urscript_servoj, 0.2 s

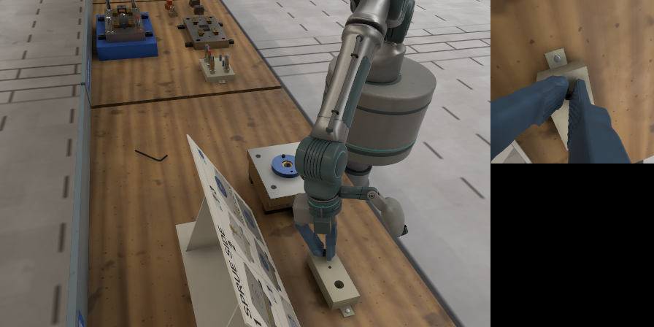R joints -47 59 72 16 51 -19, 450 528 895, -17 12 -98, -81 54 21, 7. Torso joints 263. Base. Camera 818 983 1584, -27 -73 -63, -95 31 4
servoj([-0.8218, 1.0380, 1.2640, 0.2738, 0.8821, -0.3389])
rq_move(235)
set_torso([0.263])
set_base([0.000, 0.000, 0.0000])

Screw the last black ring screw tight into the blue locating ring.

servoj([-0.8221, 1.0343, 1.2649, 0.2732, 0.8848, -0.3381])
rq_move(255)
set_base([0.000, 0.000, -0.0001])
